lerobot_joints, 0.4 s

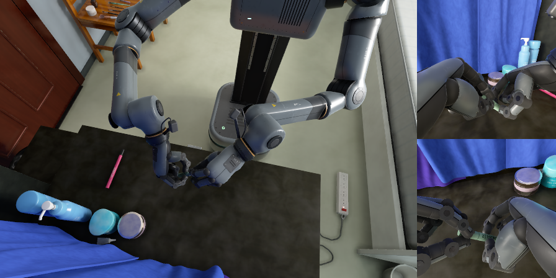R joints 32 56 -30 86 -104 52 -125, 629 -165 813, -1 71 -71, 91 -28 -30, 0, tips 13 38 106, 25 55 109, 6 45 63, -14 42 56. L joints 38 18 -46 95 24 -40 61, 623 -138 855, 8 -69 -72, -94 20 -29, 0, tips 17 -42 123, 24 -53 123, 6 -59 124, -14 -43 56. Torso joints 541. Camera 801 -58 1462, -42 -10 -90, -22 98 0
{"right_j1.pos": 31.7, "right_j2.pos": 56.4, "right_j3.pos": -30.1, "right_j4.pos": 86.2, "right_j5.pos": -104.4, "right_j6.pos": 51.7, "right_j7.pos": -124.6, "right_grip.pos": 0, "right_thumb_x.pos": 12.8, "right_thumb_y.pos": 37.8, "right_thumb_z.pos": 106.3, "right_index_x.pos": 24.6, "right_index_y.pos": 55.1, "right_index_z.pos": 109.4, "right_middle_x.pos": 5.6, "right_middle_y.pos": 45.0, "right_middle_z.pos": 63.1, "right_ring_x.pos": -13.5, "right_ring_y.pos": 42.4, "right_ring_z.pos": 56.1, "left_j1.pos": 37.6, "left_j2.pos": 17.8, "left_j3.pos": -45.8, "left_j4.pos": 94.5, "left_j5.pos": 23.8, "left_j6.pos": -39.7, "left_j7.pos": 60.9, "left_grip.pos": 0, "left_thumb_x.pos": 16.6, "left_thumb_y.pos": -41.6, "left_thumb_z.pos": 122.7, "left_index_x.pos": 24.0, "left_index_y.pos": -52.7, "left_index_z.pos": 123.1, "left_middle_x.pos": 5.6, "left_middle_y.pos": -58.5, "left_middle_z.pos": 124.2, "left_ring_x.pos": -13.6, "left_ring_y.pos": -43.3, "left_ring_z.pos": 56.2, "t1.pos": 540.7}

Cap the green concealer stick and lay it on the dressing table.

{"right_j1.pos": 32.4, "right_j2.pos": 56.4, "right_j3.pos": -30.2, "right_j4.pos": 87.2, "right_j5.pos": -104.8, "right_j6.pos": 52.0, "right_j7.pos": -123.5, "right_grip.pos": 0, "right_thumb_x.pos": 23.2, "right_thumb_y.pos": 60.9, "right_thumb_z.pos": 90.8, "right_index_x.pos": 22.6, "right_index_y.pos": 28.9, "right_index_z.pos": 86.8, "right_middle_x.pos": 5.6, "right_middle_y.pos": 45.0, "right_middle_z.pos": 63.0, "right_ring_x.pos": -13.4, "right_ring_y.pos": 42.0, "right_ring_z.pos": 56.3, "left_j1.pos": 37.6, "left_j2.pos": 17.4, "left_j3.pos": -46.1, "left_j4.pos": 93.8, "left_j5.pos": 23.9, "left_j6.pos": -39.3, "left_j7.pos": 60.8, "left_grip.pos": 0, "left_thumb_x.pos": 19.5, "left_thumb_y.pos": -66.8, "left_thumb_z.pos": 110.5, "left_index_x.pos": 23.6, "left_index_y.pos": -45.1, "left_index_z.pos": 119.9, "left_middle_x.pos": 5.6, "left_middle_y.pos": -39.4, "left_middle_z.pos": 113.4, "left_ring_x.pos": -13.5, "left_ring_y.pos": -43.4, "left_ring_z.pos": 56.1, "t1.pos": 540.7}
